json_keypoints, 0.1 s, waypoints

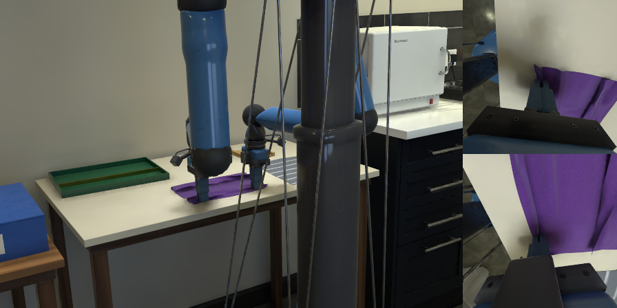R 264 -114 13, 0 0 -100, 98 -21 0, 2. L 301 74 13, 0 0 -100, 98 -21 0, 5. Base. Camera -956 1025 568, 73 -63 -26, -66 -75 -4
{"right": {"points": [264.7, -114.1, 133.2, 253.4, -111.2, 13.2, 275.0, -115.9, 13.1]}, "left": {"points": [300.9, 73.8, 133.2, 312.9, 71.1, 13.2, 288.8, 76.3, 13.2]}, "base": [0.0, 0.0, 0.000]}

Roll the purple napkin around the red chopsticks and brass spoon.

{"right": {"points": [264.4, -114.0, 129.2, 252.1, -112.0, 9.1, 277.4, -117.4, 9.2]}, "left": {"points": [302.2, 74.5, 129.1, 317.0, 71.5, 9.2, 288.4, 77.5, 9.1]}, "base": [-0.2, -0.4, 0.000]}
